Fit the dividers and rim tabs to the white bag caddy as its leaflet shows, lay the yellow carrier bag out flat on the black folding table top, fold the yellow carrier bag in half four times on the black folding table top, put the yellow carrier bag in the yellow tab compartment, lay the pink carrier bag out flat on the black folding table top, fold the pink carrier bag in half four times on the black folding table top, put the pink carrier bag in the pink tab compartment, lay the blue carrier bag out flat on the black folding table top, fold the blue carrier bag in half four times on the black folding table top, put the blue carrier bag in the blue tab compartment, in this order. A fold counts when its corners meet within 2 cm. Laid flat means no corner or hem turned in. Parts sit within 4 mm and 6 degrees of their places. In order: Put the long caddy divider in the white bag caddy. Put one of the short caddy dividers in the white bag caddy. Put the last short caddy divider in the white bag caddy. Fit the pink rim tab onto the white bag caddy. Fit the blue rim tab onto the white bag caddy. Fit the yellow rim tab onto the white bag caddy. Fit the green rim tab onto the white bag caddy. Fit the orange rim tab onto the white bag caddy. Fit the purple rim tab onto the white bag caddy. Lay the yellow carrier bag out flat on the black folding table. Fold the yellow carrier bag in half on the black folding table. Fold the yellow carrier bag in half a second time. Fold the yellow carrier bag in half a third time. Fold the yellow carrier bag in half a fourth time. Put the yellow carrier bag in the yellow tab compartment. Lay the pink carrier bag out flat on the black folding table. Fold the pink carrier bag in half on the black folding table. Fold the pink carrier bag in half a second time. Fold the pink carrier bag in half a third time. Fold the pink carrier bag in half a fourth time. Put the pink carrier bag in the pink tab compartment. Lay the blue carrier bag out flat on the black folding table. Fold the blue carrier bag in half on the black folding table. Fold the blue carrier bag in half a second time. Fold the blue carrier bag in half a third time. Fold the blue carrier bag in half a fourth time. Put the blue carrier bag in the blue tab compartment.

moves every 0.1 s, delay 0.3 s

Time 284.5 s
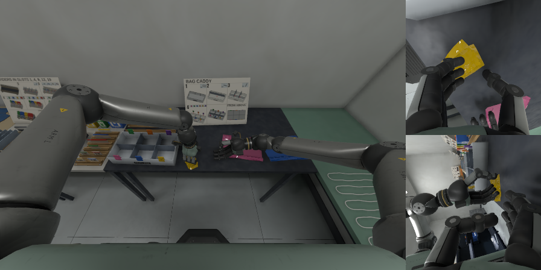C548 R512637353402520498520598500020t500527611i523565647m500565647r477565647e618574297 L485660355506598518530481594034t500527645i523475647m500475647r477475647e420550320 E500549

L499501493500515499500
L499501494500511500500
L499501496500507500500r500499500
hold
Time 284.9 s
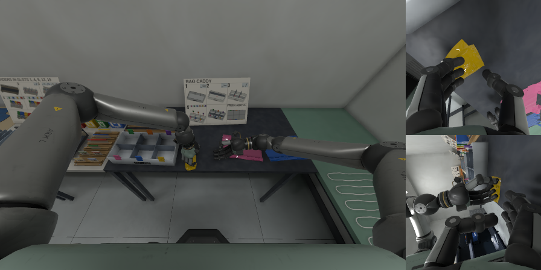C548 R512637353402520498520598500020t500527611i523565647m500565647r477565647e618574297 L486660352511598516554481582034t500527645i523475647m500475647r477474647e418549320 E500549

hold
R503497500496506497500t500493509i500483501m500483501r500483501 L498490499t500501500i500498500m500495501r500498500
R507496501493513494500t500458530i500476500m500476500r500476500e513489490 L498481498500499500500t500505500i500494500m500491501r500494500
R510495501492515492500t500429533i500482500m500482500r500483500 L498481497502493498500t500508500i500492500m500491500r500492500
